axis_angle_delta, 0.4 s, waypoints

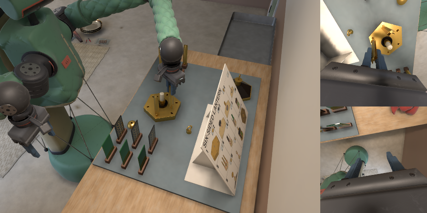R 272 -608 273, 0 0 -100, -28 -96 0, 72. L 681 -293 187, 0 1 -100, -64 77 1, 13. Base. Camera 673 -1022 918, -4 66 -75, 100 2 -3

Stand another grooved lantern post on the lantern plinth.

right position: 0.0 0.0 0.0
left position: 0.0 0.0 -3.0; rotation: -0.39 -0.01 -0.92 0.3; gripper: 0.0
base: 0.0 0.0 0.0
